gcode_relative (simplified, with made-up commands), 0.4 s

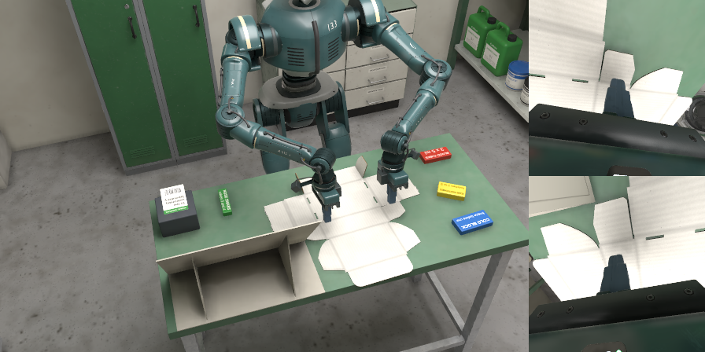R 573 -112 873, 17 2 -98, -98 -3 -17, 0. L 564 102 874, 17 0 -99, 99 3 17, 0. Base. Camera 1575 -506 2122, -70 15 -70, 26 96 -6

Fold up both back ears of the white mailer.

T1 G91 G1 X2.0 Y-34.2 Z30.6 A0.0 B0.0 C0.0 S0.3
T2 G91 G1 X0.0 Y33.9 Z31.5
